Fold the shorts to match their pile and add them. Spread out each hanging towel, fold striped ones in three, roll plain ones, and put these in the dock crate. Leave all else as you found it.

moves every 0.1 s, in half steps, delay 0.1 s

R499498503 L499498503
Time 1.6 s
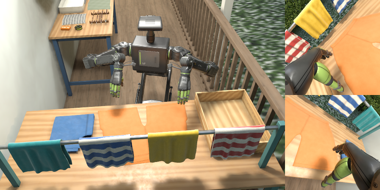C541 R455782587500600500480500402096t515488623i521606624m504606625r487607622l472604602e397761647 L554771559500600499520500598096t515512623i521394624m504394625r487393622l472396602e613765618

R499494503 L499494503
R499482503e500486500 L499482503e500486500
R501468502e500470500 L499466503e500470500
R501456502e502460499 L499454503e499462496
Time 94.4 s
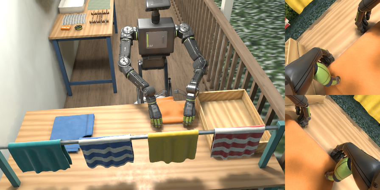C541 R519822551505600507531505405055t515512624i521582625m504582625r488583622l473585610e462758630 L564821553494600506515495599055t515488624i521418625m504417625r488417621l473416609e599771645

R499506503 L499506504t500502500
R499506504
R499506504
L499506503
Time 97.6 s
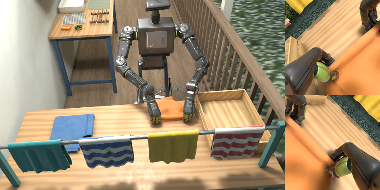C541 R518821556505600506532505405015t515527625i521558627m503555627r487552623l472562610e454758630 L565820559494600506515495599017t515473625i522440627m504443627r488446622l473448609e605774649

Rt503534487i498481492m501491494l500488500 L505510509t503468488i498520493m500509495
Rt505544480i498476489m501488493 Lt505458480i498525488m501513493r500503499
Rt504538481 Lt504463482i499522490
Lm501510495l500501500
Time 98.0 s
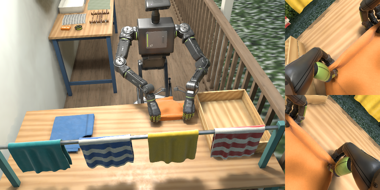C541 R518821557505600507532505405003t517536623i521556626m504553625r487550622l472550610e454758630 L564820560493600506515495599005t516465623i520444625m505446625r487449622l473448609e605775649

Rt503535482i498476490r501497499l500499500 Li499523490r500503499
R492510502i497476489m501488495 Lt504465482m500511495l500502500
Rt503535482i497475489 Lt504464482i500524489r500503499
Rt503537481i497475488m502487494r500497499 Li497524489r500503499
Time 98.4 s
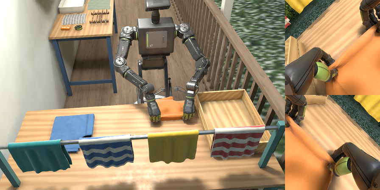C541 R518821557505600506532504405002t518536623i522555626m502552625r487550622l472549610e454758630 L565820559494600506515495599004t518465623i522444626m505446625r487450622l473450609e605774649

Ri497475489 Lm500512495l500501500
Li497525489
Ri496474488 Lt503463481
hold
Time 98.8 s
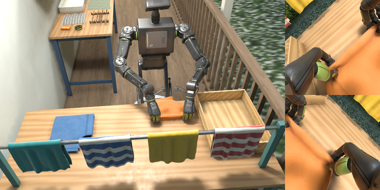C541 R518821557505600506532504405002t518536624i522555627m505552626r487549622l472549610e454758630 L565820559493600505515496599004t518465624i521445626m506447625r487451622l473451609e605774649

R493506504 L504504505t503462481i497525488m499512494r501502500
R494496506500500500500 L504496505499498498500
R495482506498500501500 L504484505497498499500
R495466506496500499500 L502472508496500499500m498512494
R496456508 L500460508496500499500i496525488
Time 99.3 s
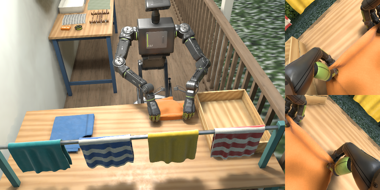C541 R518819557506600505532503405002t519536624i522555627m505552626r487548622l472549610e451757631 L565818560494600504515496599004t518465624i523445626m507447626r487452622l473451609e607774650

R496454508497502499500t502538480 L500456508496498499500t502462480
R496452508496502499500 L500454506
R496454508 L500454506496500501500i497526488
R494454508497500499500m500487493 L498454507
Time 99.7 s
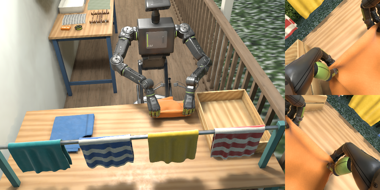C541 R517809558506600502531500405002t519536624i523555627m505552626r487548622l472549610e447753631 L564808561494600501514500599003t518465624i522445627m506447626r487452622l473451609e609772650

R495454510e485476500 L497456509497500499500m499513494
R493454513497500499500e484476501 L495454512497500499500t503461480
R492454513m496488494e485478500 L496454514
R492456513498500501500 L496456514498500501500i498527488
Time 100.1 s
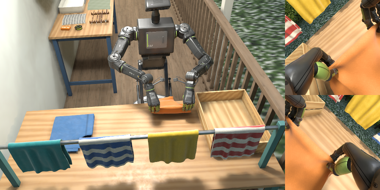C541 R517801560507600501531499405002t520536624i523555627m509552626r487548622l472549610e443748631 L563801563494600500515501599003t517465624i521445627m503449626r488452622l473451609e611769650

R492456513498500501500 L494454514
R492456515497500499500m499487493 L494454514498500501500t503460479m503513493
R490454516i496474488 L494456514i497527487
R490456516m502487493 L494456514498500501500
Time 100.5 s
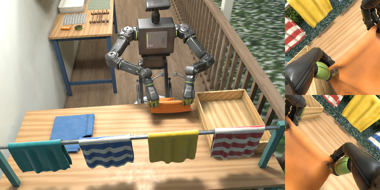C541 R515792563507600499531497405001t519536624i522555627m501551626r487548622l472549610e440744632 L562791565493600498515503599003t517466625i521446627m502449626r488452622l473451609e613767649

R492456515t502538480 L495456516t504458479
R492462513497500499500i497473487 L496462514498498501500
R493472511t502539480 L497470509
R496480508m504487494 L498480507t503458478m504513494
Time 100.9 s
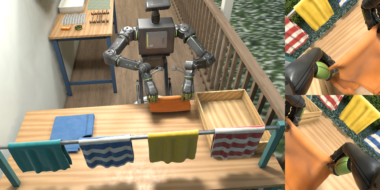C541 R514784566508600498531495405001t518536624i521555627m501551626r487548622l472549610e437742632 L561784568493600496514504599003t518465625i522446627m501449626r488452622l473451609e613764649

hold
Ri497472487 Li496528487
Rt503540479m504486493 Lm504513493
hold
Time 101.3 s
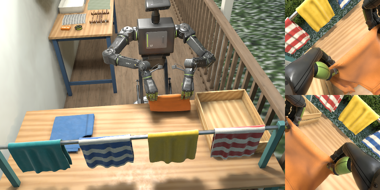C541 R514782566508600498531495405001t518536624i522555627m501551626r487548622l472549610e437741633 L561782568493600497514504599003t518466625i522446627m501450626r488453622l473451609e613764649

Lt503457478
hold
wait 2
R497488503 L500490506e504490499
R498478507 L497478511
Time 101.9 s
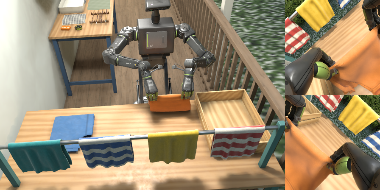C541 R514782566508600498531496405001t519536625i522554627m503551627r487548622l472549610e437741633 L561782569493600497514504599003t518466625i522447627m501450626r488453622l473451609e614763649

R497466511 L497466518
R497458518e498474501 L498458521e501490497
R500454519 L499454523e503484497
R498454521 L497454524e505478496
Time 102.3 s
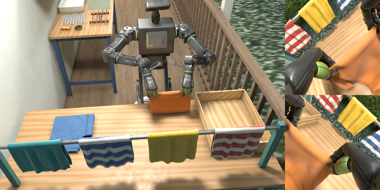C541 R513775568508600498531495405001t519536625i522554627m503551627r487548622l472549610e435736633 L560775572493600496514505599003t518466625i522447627m501450626r488453622l473451609e615760648

R499456525 L498456521
R500456527 L496458522500502500500
R502458533500504500500 L500458519500506500500
R505462536502506499500 L503462518500510500500
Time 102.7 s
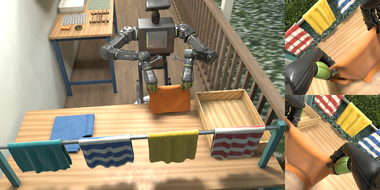C541 R514765574508600497530495405001t519536625i522554627m503551627r487548622l472549610e434732634 L560765577493600496515505599003t518466625i522447627m501450626r488453622l473451609e616756648

R513466536502508499500 L511466515500512500500
R520470536503508501500 L517470516502514499500
R525474538501508502500 L523474512502514499500
R526478538500508500500 L524476511500512500500
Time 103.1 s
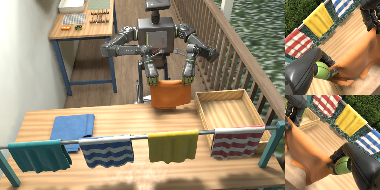C541 R516760581508600498525496403001t519536625i522554627m503551627r487548622l472549610e436728634 L563760579493600498524504597003t518466625i522447627m501450626r488453622l473451609e619753649

R528480537502508499500 L524480511500512500500
R528482537502508499500 L524482511500514500500
R529484539502508499500 L523486512502514499500
R527488540502510499500 L523488512500514500500
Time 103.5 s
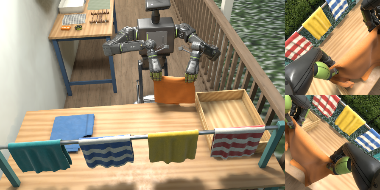C541 R523756589508600498519497402001t519536625i522554627m503551627r487548622l472549610e441725632 L568756581493600499533503594003t518466625i522447627m502450626r488453622l473451609e622752651

R525490540503510501500e528480496 L521490512500514500500
R525492540501510502500e530478497 L519492513502514499500
R528492542500508500500 L519492513502514499500
R528494542502508499500 L517492514500516500500
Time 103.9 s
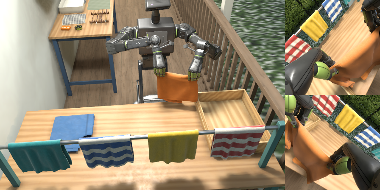C541 R529755597507600498512497401001t519536625i522554627m503551627r487548622l472549610e447721632 L573755584494600500543502590002t518466625i522447627m502450626r488453622l473451609e625752653

R527492540502510499500 L517494514500516500500
R527494540502510499500 L517494514502514499500
R527494540502510499500 L517494514502514499500
R529496539500510500500 L515496514500516500500
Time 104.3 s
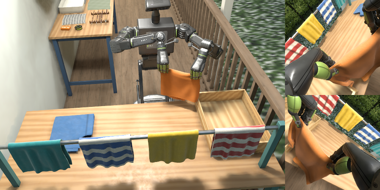C541 R536754605507600499505499400001t519536625i522554627m503551627r487548622l472549610e455718631 L578754586494600502553502585002t519466625i522447627m502450626r488453622l473451609e627752655

R528496537500510500500 L515498514500516500500
R528496537503510501500e539474505 L515496514502514499500
R528496537502510499500e539460511 L513496515502514499500
R529496539500508500500e538456515 L513496515500514500500
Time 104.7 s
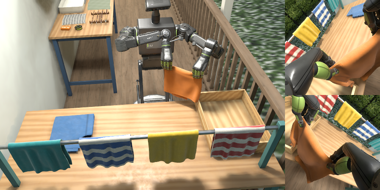C541 R542754613507600499497499400001t518536625i522554627m503551627r487548622l472549610e464713632 L581754589494600503563501578002t519466625i522447627m502451626r488453622l473451609e629752657

R529496539502508499500e541460517 L514496517500516500500
R528496537502510499500e544474514 L514496517502514499500
R524496530500508500500 L510496512502512499500
R515496521500506500500 L505498509500508500500
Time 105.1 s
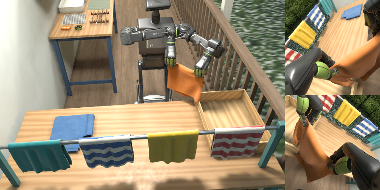C541 R549754621507600499490500400001t518536625i522554627m503551627r487548622l472549610e472707634 L585754592495600505571500571002t519466625i522447627m502451626r488453622l473451609e630752658

R505496511 L500496506500504500500
hold
hold
hold
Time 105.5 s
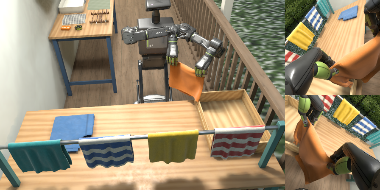C541 R551754623507600499488500401001t518536625i522554627m503551627r487548622l472549610e474706635 L585754593495600505573500569002t520466625i522447627m502451626r488453622l473451609e631752659

R499498503
hold
hold
R497498503 L496496501
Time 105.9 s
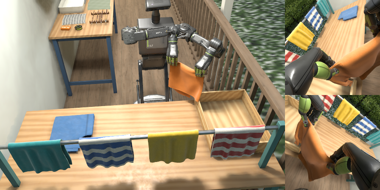C541 R551754623506600499488500401001t518536625i522554627m503551627r487548622l472549610e474706635 L585754593495600505573500569002t520466625i522447627m502451626r488453622l473451609e631752659

hold
hold
hold
hold
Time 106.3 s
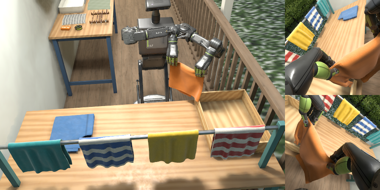C541 R551754623507600499488500401001t518536625i522554627m503551627r487548622l472549610e474706635 L585754592495600505573500569002t520466625i522447627m502451626r488453622l473451609e630752658

B502499498
B508496491
B515492482
B522488473
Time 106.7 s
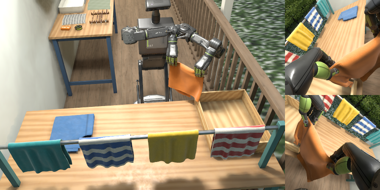C541 R549753621506600499487499401001t518536625i522554627m503551627r487548622l472549610e470707633 L583753590495600505574501567002t520466625i522447627m502451626r488453622l473451609e627752652

L492500494 B529484465
B536480457
B541476450
B545474445
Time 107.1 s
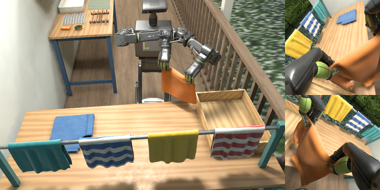C541 R530754604506600498475500403001t518536625i522554627m503551627r487548622l472549610e451707624 L560754569495600506581501558002t520466625i522446627m502451626r488453622l473451609e610752624

B549472440
B552469436
B554468434
B555467432
